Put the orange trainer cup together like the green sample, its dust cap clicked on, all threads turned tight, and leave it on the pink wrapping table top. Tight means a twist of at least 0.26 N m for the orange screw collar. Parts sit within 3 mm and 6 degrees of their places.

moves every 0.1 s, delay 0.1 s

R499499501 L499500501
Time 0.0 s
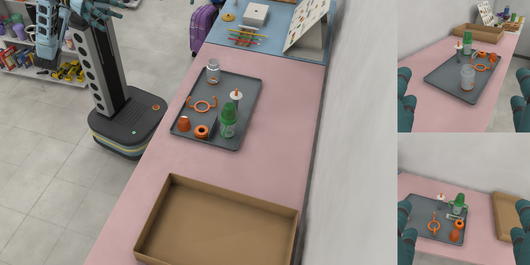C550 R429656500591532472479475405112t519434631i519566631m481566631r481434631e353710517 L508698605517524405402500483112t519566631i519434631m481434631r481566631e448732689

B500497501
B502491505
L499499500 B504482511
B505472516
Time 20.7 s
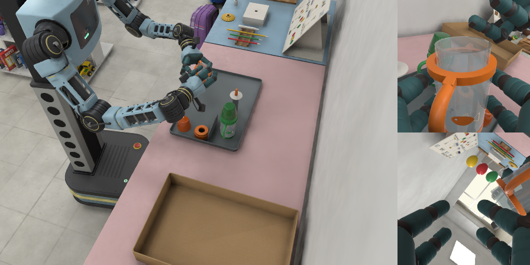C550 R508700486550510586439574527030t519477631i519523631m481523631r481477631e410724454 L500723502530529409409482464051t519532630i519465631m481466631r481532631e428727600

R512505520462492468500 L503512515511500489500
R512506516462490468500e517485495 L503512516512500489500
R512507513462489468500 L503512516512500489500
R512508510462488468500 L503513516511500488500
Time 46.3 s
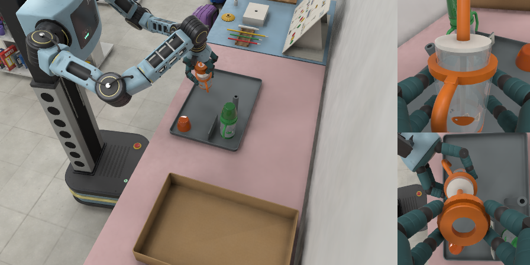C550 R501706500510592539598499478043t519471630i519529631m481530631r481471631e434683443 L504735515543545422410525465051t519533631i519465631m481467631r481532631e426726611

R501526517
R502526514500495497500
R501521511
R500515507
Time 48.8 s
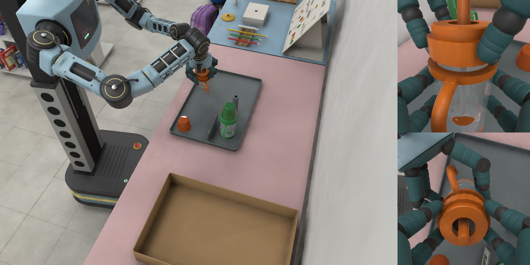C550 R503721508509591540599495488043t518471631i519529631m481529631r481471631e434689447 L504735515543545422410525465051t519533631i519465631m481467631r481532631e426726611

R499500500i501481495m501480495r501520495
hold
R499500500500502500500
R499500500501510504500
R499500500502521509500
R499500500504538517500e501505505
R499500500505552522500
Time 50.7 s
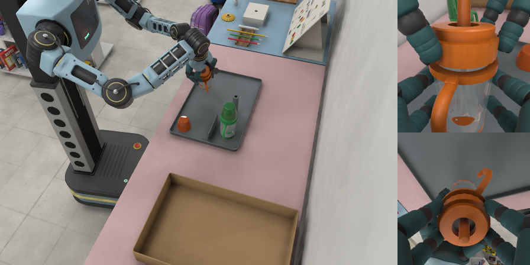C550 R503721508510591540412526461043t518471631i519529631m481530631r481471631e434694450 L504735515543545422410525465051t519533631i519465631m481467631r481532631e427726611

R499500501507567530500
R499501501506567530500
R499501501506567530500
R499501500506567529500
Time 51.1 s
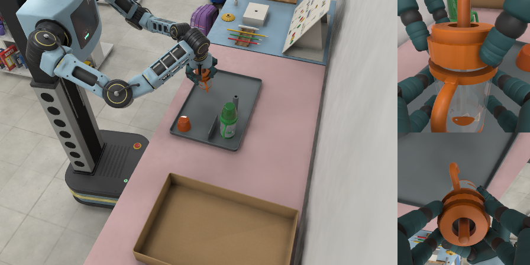C550 R503721508509591540403499524043t518471631i519529631m481530631r481471631e434697453 L504735515543545422410525465051t519533631i519465631m481467631r481532631e426726611

R499500500507567529500
R499500500507567529500
R499500500507567529500e500508511
R499500500507567529500
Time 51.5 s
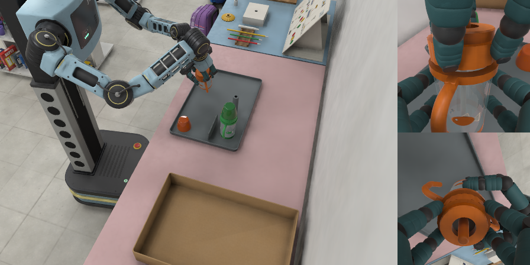C550 R503721508509591540458467585043t518471631i519529631m481530631r481471631e433699455 L504735515543545422410525465051t519533631i519465631m481467631r481532631e426726611

R499500500507567529500
R499500501506566529500
R499500500506557525500
R499500500504545520500
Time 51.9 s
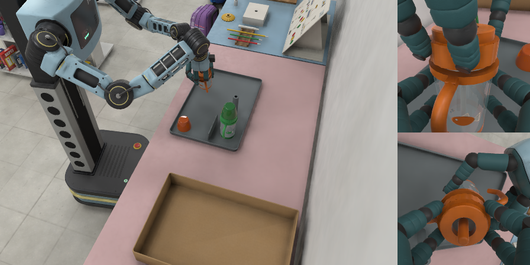C550 R503721508509591540526459588043t518471631i519529631m481530631r481471631e433701458 L504735515543545422410525465051t519533631i519465631m481467631r481532631e427726611

R499500500503529513500
hold
hold
hold
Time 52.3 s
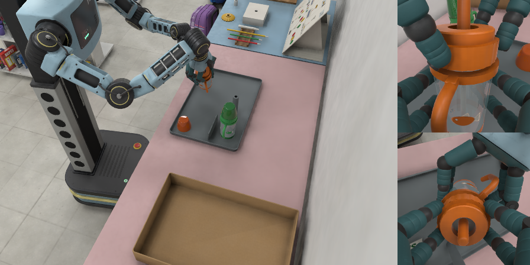C550 R503721508509591540558463573043t518470631i519529631m481530631r481471631e433702459 L504735515543545422410525465051t519533631i519465631m481467631r481532631e427726611

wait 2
Rt500509498i501485496m501485496r501515496
R499499500t500503500i500495499m500495499r500505499
Rt500499500i500501500m500501500r500499500
R499499500500499499500t500497500i500503500m500503500r500497500
R499499500499490495500t500495500i500505500m500505500r500495500
R499499500497479490500t500494500i500507500m500507500r500493500
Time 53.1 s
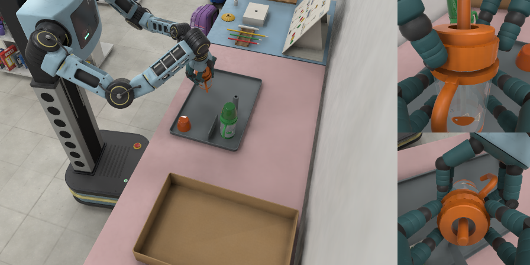C550 R503721508509591540556462574049t519467631i519532631m481532631r481467631e433702459 L504735515543545422410525465051t519533631i519466631m481467631r481532631e426726611

R499499500496462483500t500494500m500505500r500495500
R499499499495448477500t500498500i500503500e501495494
R499499499494439474500
R498499500493435472500
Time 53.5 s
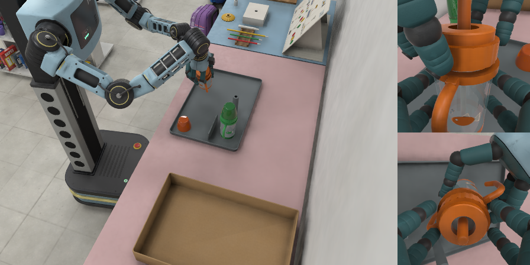C550 R503721508509591540515459590059t519462631i519537631m481537631r481463631e433700457 L504735515543545422410525465051t519533631i519466631m481467631r481532631e426726611

R498499500493433471500
R498499500493433470500
R499499500493432470500
R499500500493432470500
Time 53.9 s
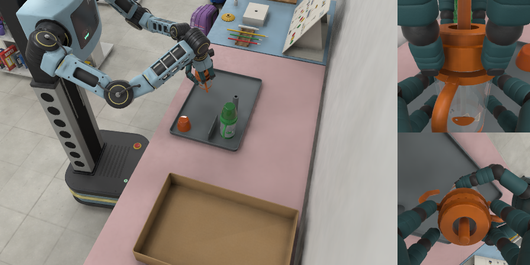C550 R503721508509591540432477570058t519463631i519537631m481537631r481463631e434698454 L504735515543545422410525465051t519533631i519466631m481467631r481532631e426726611

R499500499493432471500e501493495
R499499500493433471500
R498499499493433471500
R498499500493433470500
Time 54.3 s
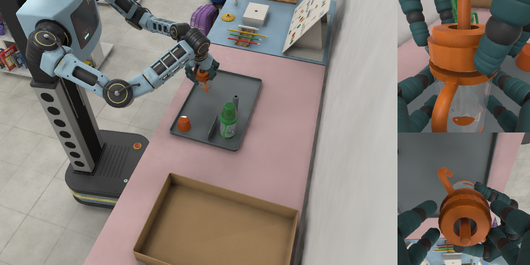C550 R503721508509591539401504514058t519463631i519537631m481537631r481463631e434695452 L504735515543545422410525465051t519533631i519466631m481467631r481532631e426726611

R499499500493432470500
R499499500494432470500
R499500500493432471500
R499499500493432471500e500496498
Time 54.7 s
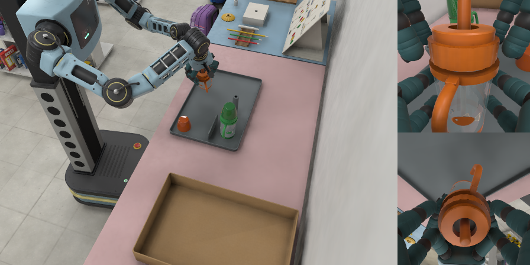C550 R503721508509591540431535436058t519463631i519537631m481537631r481463631e434693450 L504735515543545422410525465051t519533631i519466631m481467631r481532631e426726611

R499499500493433471500
R498499500493433471500
R498499500494432470500
R499499500494432470500
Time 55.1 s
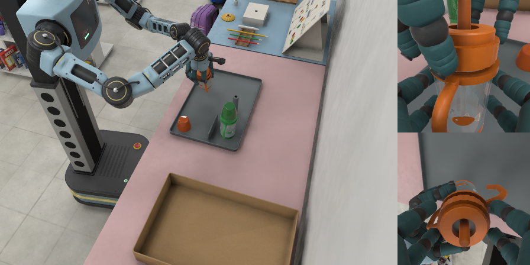C550 R503721508509591539495540408058t519463631i519537631m481537631r481463631e434692449 L504735515543545422410525465051t519533631i519466631m481467631r481532631e426726611

R499499499494432470500
R499500500493434471500
R499500500494443475500
R499499500495455480500
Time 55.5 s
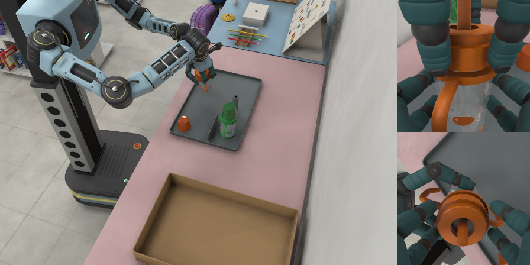C550 R503721508509591540568523431058t519463631i519537631m481537631r481463631e434690447 L504735515543545422410525465051t519533631i519466631m481467631r481532631e426726611

R499499500497471488500
hold
hold
R498499500500498499500
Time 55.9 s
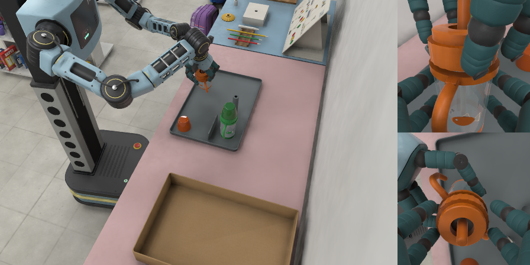C550 R503721508509591540589511456058t519463631i519537631m481537631r481463631e434689447 L504735515543545422410525465051t519533631i519466631m481467631r481532631e426726611

hold
hold
R499500500t500505500i500495500m500495500r500505500
R499501500
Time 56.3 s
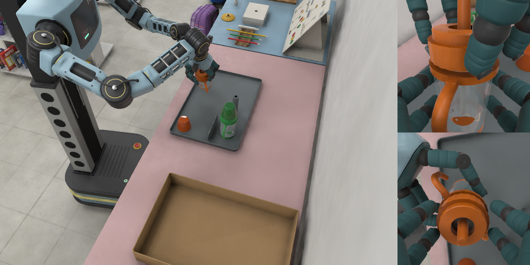C550 R503721508509591540590510457058t519463631i519537631m481537631r481463631e434689447 L504735515543545422410525465051t519533631i519466631m481467631r481532631e426726611

Rt500505500i500495500m500495500r500505500
Rt500505500i500495500m500495500r500505500
Rt500499500i500495500m500495500r500505500
Rt500499500i500495500m500495500r500501500
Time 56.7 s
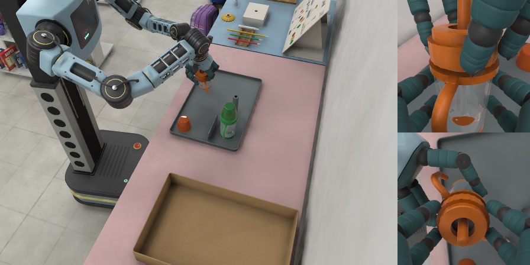C550 R503721508509591540589510456048t519467631i519531631m481531631r481468631e434689447 L504735515543545422410525465051t519533631i519466631m481467631r481532631e426726611

Rt500503500i500497500r500504500
R499499500500502501500t500510499i500490498m500490498r500512498
R499499500501510504500t500515497i500483496m500483496r500521495
R499500500502522509500t500515497i500480495m500481495r500522495e500505504
R499500500504538516500t500513497m500481495
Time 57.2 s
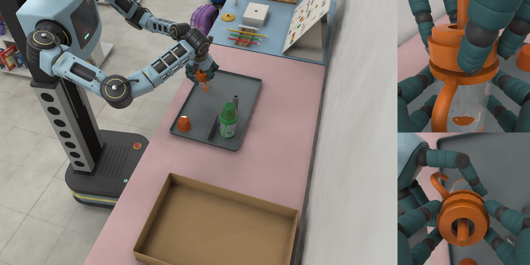C550 R503721508509591540587512452044t519470631i519530631m481530631r481469631e434690447 L504735515543545422410525465051t519533631i519466631m481467631r481532631e427726611

R499500500505552522500r500520495
R499499500506560526500
R499499501506564528500
R499500500507566529500
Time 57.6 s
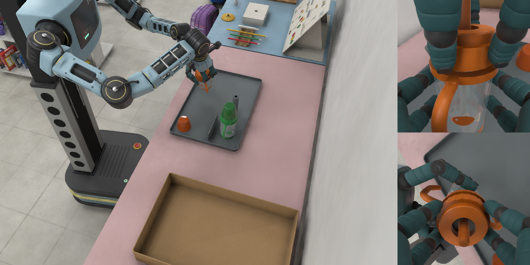C550 R503721508509591540535534413044t519470631i519530631m481530631r481470631e434691448 L504735515543545422410525465051t519533631i519466631m481467631r481532631e427726611

R499500500507567529500
R499500500507567529500
R499499500506567529500e500507507
R499499500506567529500
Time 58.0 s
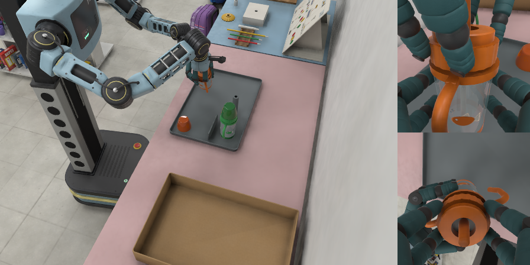C550 R503721508509591540457540419044t519470631i519530631m481530631r481470631e434693449 L504735515543545422410525465051t519533631i519465631m481467631r481532631e427726611

R499500500506567529500
R499500500506567529500
R499500500506567529500
R499500500506567529500
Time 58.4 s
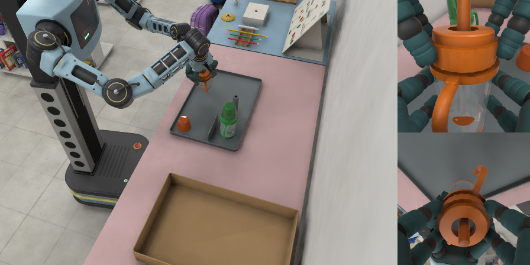C550 R503722508509591540406521474044t519470631i519530631m481530631r481470631e434695451 L504735515543545422410525465051t519533631i519465631m481467631r481532631e427726611

R499500500506567529500
R499499500507567529500e500507509
R499499500507567529500
R499500500507567529500
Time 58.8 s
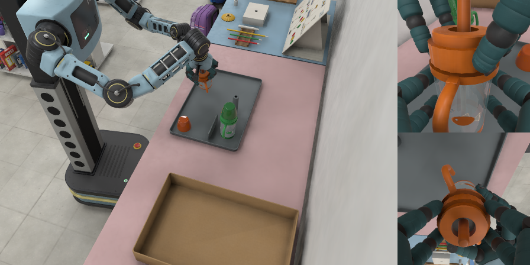C550 R503722508509591540412489546044t519470631i519530631m481530631r481470631e433697453 L504735515543545422410525465051t519533631i519466631m481467631r481532631e427725611

R499500500506567529500
R499500500506567529500
R499500500506566529500
R499500500506560527500e500507512
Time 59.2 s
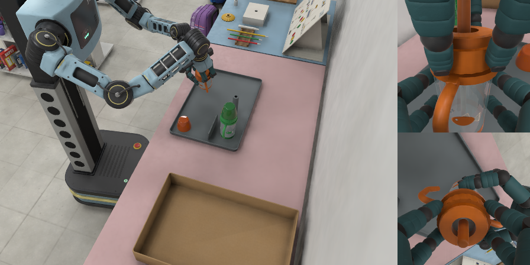C550 R503722508509591540462466586044t519470631i519530631m481530631r481470631e433699455 L504735515543545422410525465051t519533631i519466631m481467631r481532631e426725611

R499500500505553523500
R499500500504543519500
R499499500503533514500
R499499500502521509500
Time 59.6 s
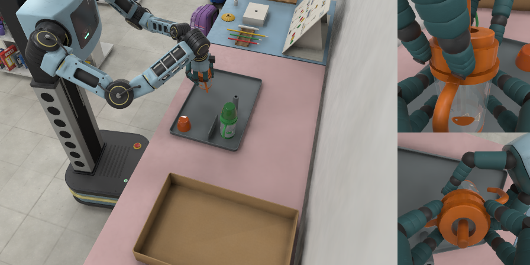C550 R503722509509591540523459588044t519470631i519530631m481530631r481470631e433701458 L504735515543545422410525465051t519533631i519466631m481467631r481532631e427725611

hold
hold
hold
hold
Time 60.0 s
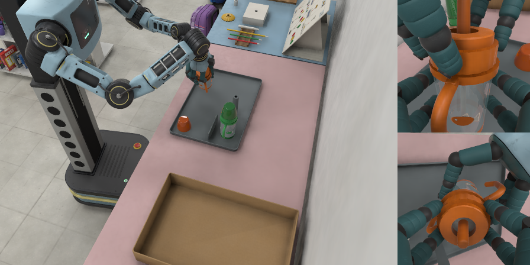C550 R503722509509591540536460584044t519470631i519529631m481530631r481471631e433701458 L504735515541546421409524466051t519533631i519465631m481467631r481532631e427725611

hold
Rt500506499i500490498m500490498r500509498
R499499499t499500500i500501500m500501500r500501500
Rt500498500i500502500m500502500r500498500
Rt500496500i500504500m500504500r500496500
Rt500494500i500506500m500506500r500493500
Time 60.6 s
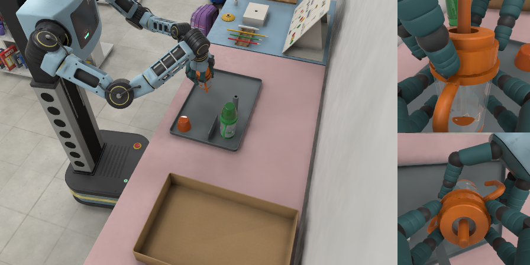C550 R503722508509591540537460584049t519468631i519532631m481532631r481469631e433701458 L504735515542546422409525466051t519533631i519466631m481467631r481532631e427725611

R499498500i500506500r500493500
R498494498t500498500i500504500m500503500r500496500
R497489496i500501500
R496479490
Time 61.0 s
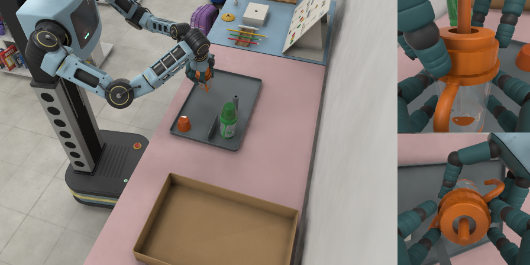C550 R503720508509591540537460584059t519463631i519537631m481537631r481463631e433701458 L504735515543545422410525465051t519533631i519466631m481467631r481532631e426725611

R494471484499500500500
R489466474497500500500e502484482
R484468466495499501500e499480471
R478478457493499502500e493477458
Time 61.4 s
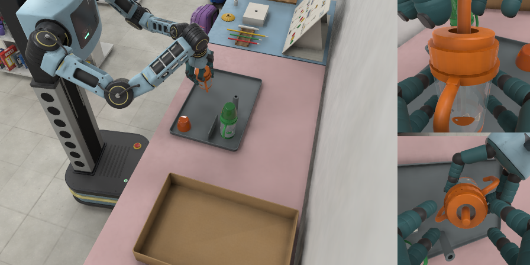C550 R500711501509592537537462585058t519463631i519537631m481537631r481463631e433697453 L504735515543545422410525465051t519533631i519466631m481467631r481532631e426725611

R474491452490498503500e486477451
R472510453488498503500e480479449
R472527457487498503500e477486455
R473543463487498504500
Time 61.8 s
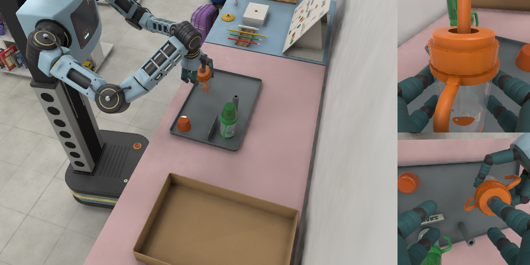C550 R494711488508596528536471589058t519463631i519537631m481537631r481463631e428691437 L504735515543545422410525465051t519533631i519466631m481467631r481532631e426726611

R475554469487498504500
R479561475486498504500
R482563480486498503500
R487558486487498503500
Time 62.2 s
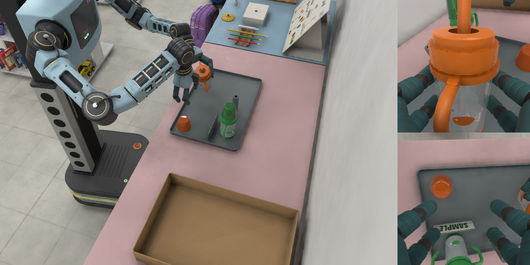C550 R486730477503599512535488593058t519463631i519537631m481537631r481463631e421694431 L504735515543545422410525465051t519533631i519466631m481467631r481532631e426726611

R491551491488499502500
R494539496491499502500
R496527499493499501500
R498515500
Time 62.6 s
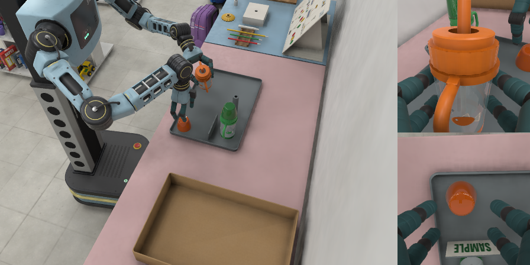C550 R484744474500600501534499594058t519463631i519537631m481537631r481463631e420698432 L504735515543545422410525465051t519533631i519466631m481467631r481532631e426726611

hold
hold
hold
hold
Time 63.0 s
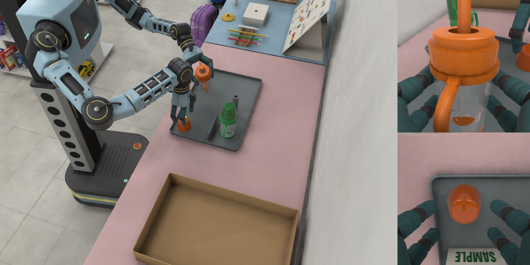C550 R483746474500600499534501594058t519463631i519537631m481537631r481463631e420698432 L504735515543545422410525465051t519533631i519466631m481467631r481532631e426726611

R499502500t500505500i500495500m500495500r500505500
R499504501
R499509501t500501500i500499500m500499500r500501500
R499513501501500500500t500504500i500493499m500493499r500507499
R499517501t500501500i500499500m500499500r500501500
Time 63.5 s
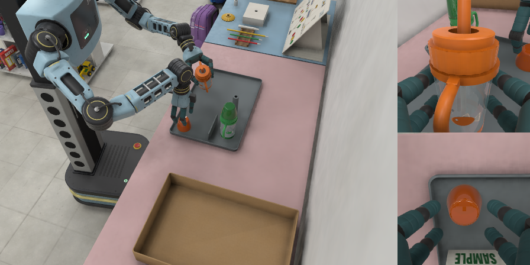C550 R484749475500600500534500594050t519467631i519533631m481533631r481467631e420699433 L504735515543545422410525465051t519533631i519466631m481467631r481532631e426726611

R499519501t500506500i500492499m500492499r500508499
R499518501t500500501i500501500m500501500r500499500
R499516500t500499500
R499512500
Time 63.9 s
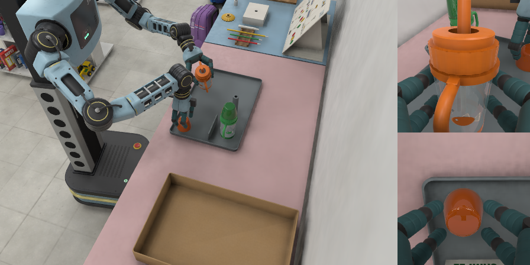C550 R484754475500600500534500594044t519470631i519530631m481529631r481471631e419701433 L504735515543545422410525465051t519533631i519466631m481467631r481532631e426726611

R499508500500501500500
hold
hold
R499500500500500500500
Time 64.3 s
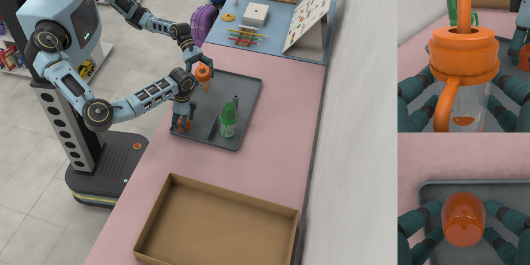C550 R484757475500600500535500594048t519468631i519532631m481531631r481469631e419702434 L504735515543545422410525465051t519533631i519466631m481467631r481532631e426726611

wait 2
R499500501t500505500i500495500m500496500r500504500
R499501501
Rt500505500m500496500r500504500
Rt500505500i500495500m500496500r500504500
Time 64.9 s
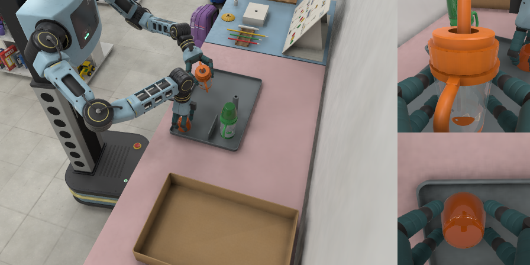C550 R484757475500600500534500594039t519472631i519528631m481528631r481472631e419702434 L504735515543545422410525465051t519533631i519466631m481467631r481532631e426726611

Rt500500501i500495500m500499500r500504500
Rt500499500m500501500r500504500
Rt500504499i500496499m500495499r500504499
R499499500t500511497i500488497m500486497r500513497
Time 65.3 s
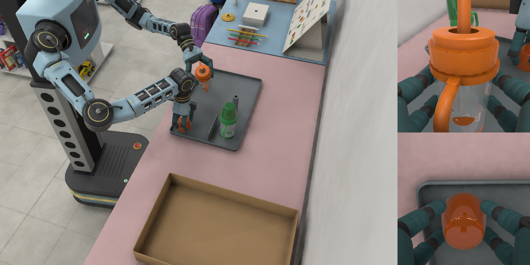C550 R484757475500600500534500594037t519473631i519526631m481528631r481474631e419702434 L504735515543545422410525465051t519533631i519466631m481467631r481532631e426726611

R499495500t500516495i500479493m500477493r500521493
R499488500t500515495i500478492m500477492r500522492
R500476502500498499500r500521493
R501465504501494498500t499510497i500483494m500481494r500517494
